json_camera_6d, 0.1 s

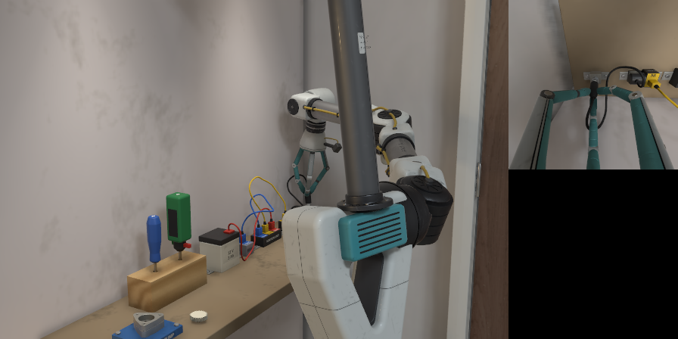R 165 67 1975, -8 91 41, -91 10 -40, 11, tips 0 -12 198, 11 7 199, -9 5 199. Base. Camera 590, -2 -98 -22
{"arm": {"position": [0.165, 0.067, 1.975], "rotation": [0.409, 0.403, -0.819, -0.909, 0.101, -0.405], "gripper": 0.011, "thumb": [0.000, -0.012, 0.198], "index": [0.011, 0.007, 0.199], "middle": [-0.009, 0.005, 0.199]}, "base": [0.000, 0.000, 0.000]}

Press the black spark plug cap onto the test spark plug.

{"arm": {"position": [0.167, 0.066, 1.975], "rotation": [0.409, 0.404, -0.819, -0.909, 0.101, -0.404], "gripper": 0.026, "thumb": [0.000, 0.012, 0.189], "index": [-0.020, -0.012, 0.183], "middle": [0.021, -0.012, 0.183]}, "base": [0.000, 0.000, 0.000]}
